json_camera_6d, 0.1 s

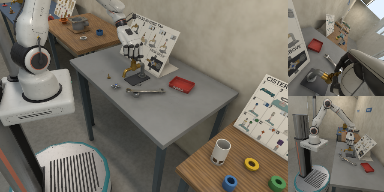R -57 -202 1198, -2 81 59, 61 48 -63, 4, tips 23 45 155, 27 77 156, 9 63 89, -14 60 80, -31 59 72. Base. Camera 1570, 4 -78 -62
{"arm": {"position": [-0.057, -0.202, 1.198], "rotation": [0.790, -0.353, 0.501, 0.613, 0.476, -0.630], "gripper": 0.004, "thumb": [0.023, 0.045, 0.155], "index": [0.027, 0.077, 0.156], "middle": [0.009, 0.063, 0.089], "ring": [-0.014, 0.060, 0.080], "little": [-0.031, 0.059, 0.072]}, "base": [0.000, 0.000, 0.000]}

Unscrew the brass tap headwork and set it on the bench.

{"arm": {"position": [-0.054, -0.203, 1.198], "rotation": [0.458, -0.539, 0.707, 0.889, 0.272, -0.368], "gripper": 0.000, "thumb": [0.025, 0.054, 0.152], "index": [0.027, 0.072, 0.153], "middle": [0.009, 0.063, 0.089], "ring": [-0.014, 0.061, 0.079], "little": [-0.030, 0.059, 0.072]}, "base": [0.000, 0.000, 0.000]}
